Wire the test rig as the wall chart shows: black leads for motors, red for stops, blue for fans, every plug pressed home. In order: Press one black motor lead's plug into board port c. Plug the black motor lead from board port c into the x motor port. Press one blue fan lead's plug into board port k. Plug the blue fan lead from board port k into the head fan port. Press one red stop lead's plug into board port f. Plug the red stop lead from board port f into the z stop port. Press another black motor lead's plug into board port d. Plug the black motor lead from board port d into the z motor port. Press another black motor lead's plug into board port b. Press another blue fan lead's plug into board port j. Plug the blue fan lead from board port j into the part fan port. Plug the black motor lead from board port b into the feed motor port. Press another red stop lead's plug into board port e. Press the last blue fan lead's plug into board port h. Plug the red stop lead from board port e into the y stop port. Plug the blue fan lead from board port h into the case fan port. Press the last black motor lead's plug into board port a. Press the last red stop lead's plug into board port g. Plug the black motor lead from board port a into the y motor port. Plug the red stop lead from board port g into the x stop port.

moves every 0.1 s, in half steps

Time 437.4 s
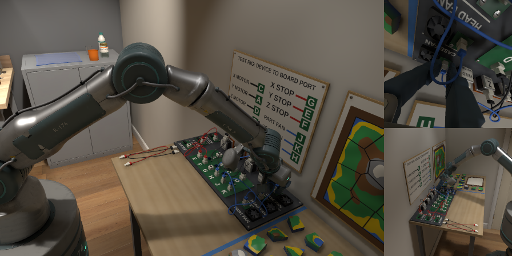C529 R575644411535586536433497574015e473537375

R484442487484488496500
R477432486469476495500
R471430489455466492500
R470432494446462493514
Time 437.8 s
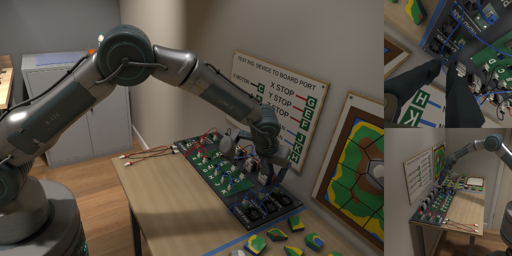C529 R571631409534591522421516559015e466529377

R467440500442462493500
R466446505440464493500
R464454511438466493500
R463456514437466491500
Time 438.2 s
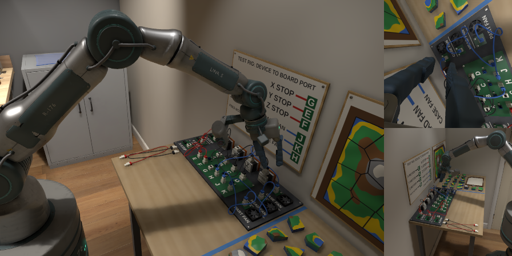C529 R564621410537592492411538525029e459523385

R460460519438466490500
R457460522438466489500
R453466527439466487500
R450468530440466484500
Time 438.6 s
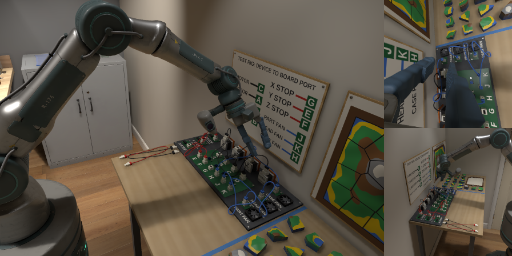C529 R557614415549581468413548489029e450519394

R448472533441464483500
R447474535443462485500
R445480538445460484500
R440484541447458483500
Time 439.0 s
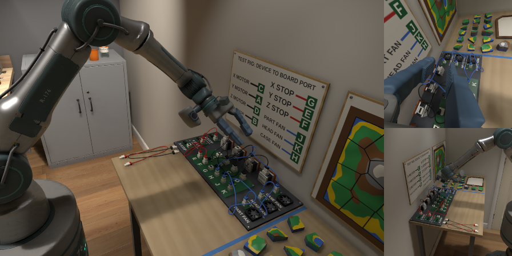C529 R544609424570556456430543442029e441516403

R438488544450456483500
R435492547452454482500
R431500551455450482500
R428506556458448482500
